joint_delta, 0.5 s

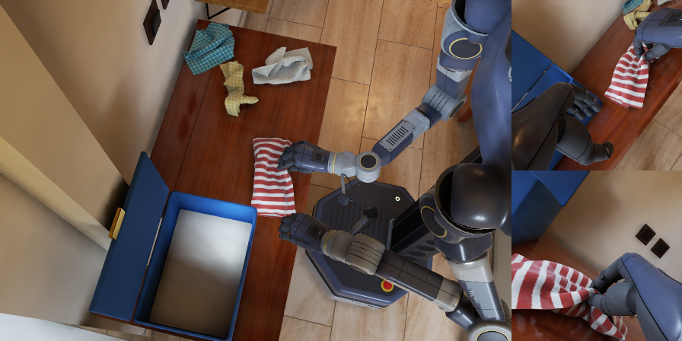R joints 4 -10 -58 88 92 54 -90, 413 36 45, 65 0 -76, 76 0 65, 0, tips 18 41 125, 22 53 126, 8 50 127, -13 47 122, -28 48 109. L joints -48 -47 52 132 44 -53 -13, 329 232 109, 13 -5 -99, -92 38 -14, 52, tips 15 -13 124, 21 -80 126, 4 -80 125, -12 -81 121, -28 -83 110. Torso joints 620. Base. Camera 402 538 1233, 7 -37 -93, -97 -23 2

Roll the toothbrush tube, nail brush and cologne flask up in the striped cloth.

R456529539550612501396501t502534483i498480491m496487493r500501500l500501500 L500500500500500500500501t500500500i500500500m500500500r500500500l500499500 B500500500
